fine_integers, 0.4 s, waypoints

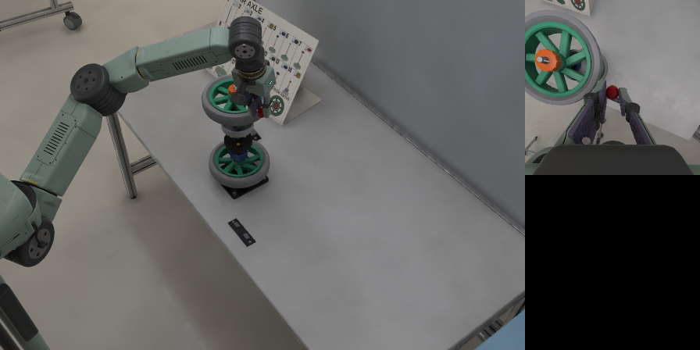R 802 -219 373, 24 2 -97, 10 -99 0, 20. Base. Camera -48 -869 1334, 53 40 -75, 60 -80 0
80180,-21934,37315,-31051,-1586,-3767,1978,0,0,0

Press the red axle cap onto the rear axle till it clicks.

82763,-13729,40315,-31115,-542,-3854,1155,42,34,2
